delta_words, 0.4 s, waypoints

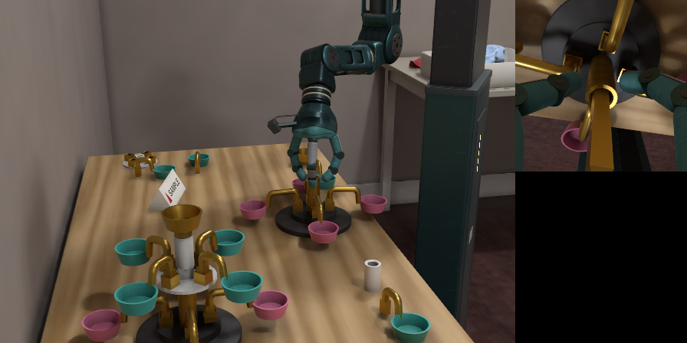R 109 493 1331, -1 100 -1, 18 1 98, 38, tips 0 -28 152, 24 14 152, -23 14 152. Base. Camera 598, -1 34 94, 100 2 0

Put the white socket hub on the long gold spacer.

R up 12 open 3t500499501i502501501m498501501 B500500500
